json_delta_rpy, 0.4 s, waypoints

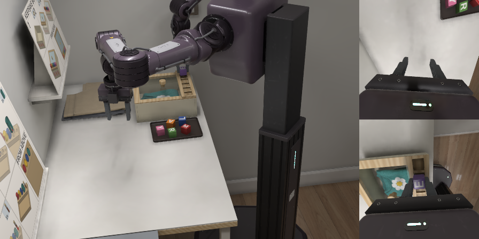R 442 -167 137, 0 0 -100, -75 -66 0, 29. L 353 358 197, 0 0 -100, -88 -47 0, 58. Base. Camera -719 1446 1096, 51 -69 -52, -82 -57 -5

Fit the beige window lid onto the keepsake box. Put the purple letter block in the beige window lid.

{"right": {"position": {"x": 0.6, "y": -0.2, "z": -1.5}, "rotation": {"roll": 0.0, "pitch": 0.0, "yaw": 0.3}, "grip": 0.01}, "left": {"position": {"x": -0.7, "y": 2.2, "z": -0.2}, "rotation": {"roll": 0.0, "pitch": 0.0, "yaw": -0.1}}}
